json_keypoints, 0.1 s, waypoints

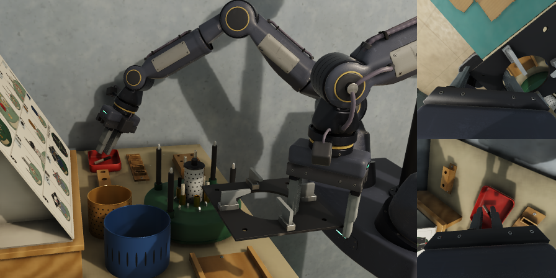R 640 -439 46, 44 0 -90, -78 -50 -38, 18. L 358 252 181, -1 0 -100, 72 -69 0, 75. Base. Camera 720 825 546, -27 -90 -35, -96 27 5
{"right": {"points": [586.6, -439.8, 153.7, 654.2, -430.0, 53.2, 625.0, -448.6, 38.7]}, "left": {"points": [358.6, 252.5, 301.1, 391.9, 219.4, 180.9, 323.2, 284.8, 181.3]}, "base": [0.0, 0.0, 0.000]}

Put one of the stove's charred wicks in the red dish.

{"right": {"points": [586.5, -439.3, 153.5, 654.2, -429.5, 53.2, 625.0, -448.2, 38.7]}, "left": {"points": [357.8, 253.6, 303.0, 388.4, 222.9, 183.3, 326.9, 281.5, 182.7]}, "base": [-0.1, 0.3, 0.000]}
